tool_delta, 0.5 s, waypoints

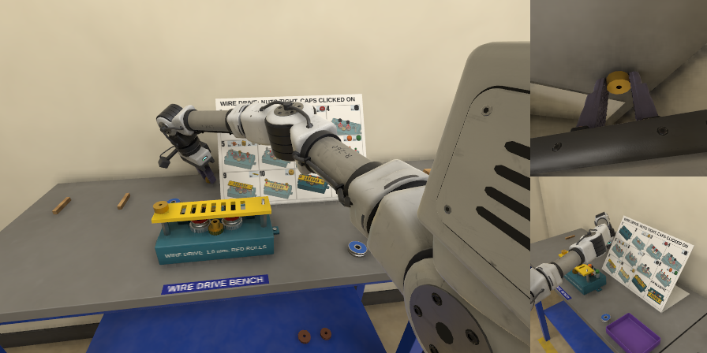R -187 393 730, 25 92 29, -73 -1 68, 27. Base. Camera 412, -1 47 88, 100 1 0

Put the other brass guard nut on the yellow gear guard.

R477499432500500500473 B500500500
